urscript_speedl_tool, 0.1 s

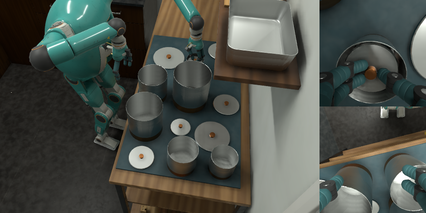R -168 937 933, 0 100 0, 36 0 93, 82, tips 0 -50 146, 12 49 147, -12 49 147. L 197 1109 1193, 5 100 -2, -70 5 72, 14, tips 0 15 144, 12 -15 146, -12 -17 147. Base. Camera 2051, 0 79 61, 100 0 0

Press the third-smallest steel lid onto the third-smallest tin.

speedl(in_tool([0.000, 0.000, 0.000, 0.00, 0.00, 0.00]), a=5) # right
rq_move(88) # right
set_thumb([0.000, 0.000, 0.000]) # right
set_index([0.000, 0.000, 0.000]) # right
set_middle([0.000, 0.000, 0.000]) # right
speedl(in_tool([-0.002, -0.003, -0.061, 0.00, 0.00, 0.00]), a=5) # left
rq_move(221) # left
set_thumb([0.000, 0.010, -0.002]) # left
set_index([0.000, 0.000, 0.000]) # left
set_middle([0.000, 0.000, 0.000]) # left
set_base([0.000, 0.000, 0.00])
